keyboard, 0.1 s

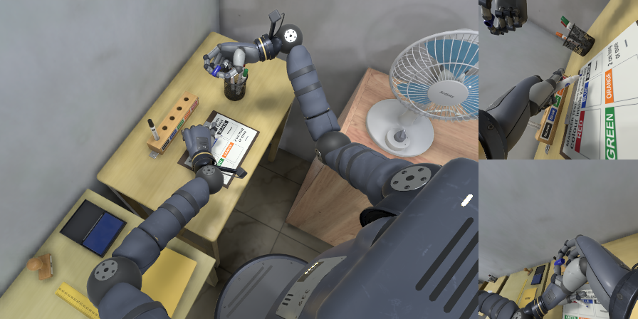R -45 618 533, -55 25 -80, -81 6 58, 2, tips 18 34 106, 20 57 109, 7 45 63, -10 43 56, -22 42 51. L -107 831 470, -40 80 45, -5 47 -88, 0, tips 63 -95 83, 22 -42 64, 5 -47 63, -12 -44 55, -29 -45 53. Base. Camera 869, 3 90 44, 100 -4 0

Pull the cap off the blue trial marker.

R> x2 L> f2 e1 j1
